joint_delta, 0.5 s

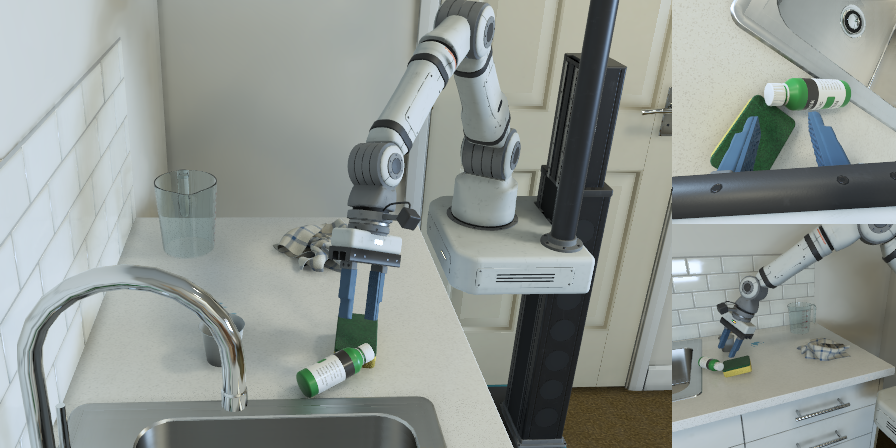R joints -56 35 86 16 33 98, 421 599 90, 12 46 -88, 78 51 37, 45. Torso joints 482. Camera 555 1566 681, -9 -91 -42, -100 8 4

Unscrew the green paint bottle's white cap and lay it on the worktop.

R431535450130520320518
